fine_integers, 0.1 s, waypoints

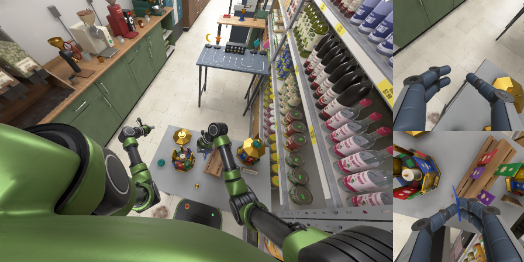R 443 59 245, 5 -8 -100, 49 -87 10, 0, tips 0 -8 143, 12 5 146, -12 6 146. L 511 512 211, 51 35 -79, 59 -81 2, 27, tips 0 23 146, 12 -22 147, -12 -21 147. Base. Camera 101 21 1006, 52 15 -84, 27 -96 0
44332,5867,24521,29488,7733,458,0,0,-795,14337,1152,548,14626,-1151,584,14586,51070,51200,21109,-26660,-8767,-9328,2729,0,2273,14564,1151,-2196,14665,-1151,-2137,14652,0,0,0

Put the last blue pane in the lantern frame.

41988,10233,25598,27445,11972,951,0,0,2874,11318,1151,-2792,12356,-1151,-2592,12427,51080,51181,21107,-26667,-8773,-9201,2754,0,2299,14570,1152,-2231,14674,-1151,-2172,14662,-57,39,1
